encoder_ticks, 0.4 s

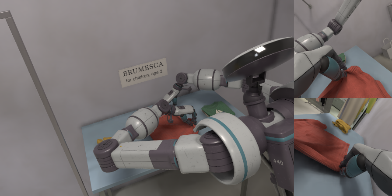R joints 99 26 -76 68 101 -62 -51, 848 -15 39, 0 1 -100, 11 99 1, 0, tips 19 49 154, 32 63 155, 5 63 154. L joints 96 46 -82 110 116 -42 -53, 597 -31 93, -4 -37 -93, 9 93 -37, 0, tips 22 -46 154, 31 -65 156, 6 -60 154. Torso joints 421. Base. Camera -385 609 1030, 80 -30 -53, -42 -90 -13
3180,2349,1179,2826,3197,1342,1467,0,19,49,154,32,63,155,5,63,154,3142,2574,1110,3298,3368,1573,1441,0,22,-46,154,31,-65,156,6,-60,154,421,0,0,2048

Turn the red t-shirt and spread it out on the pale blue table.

3179,2351,1179,2827,3197,1341,1466,0,25,84,138,28,39,144,7,53,149,3021,2575,1207,3274,3491,1589,1282,0,25,-82,138,28,-39,143,6,-50,149,421,0,0,2048
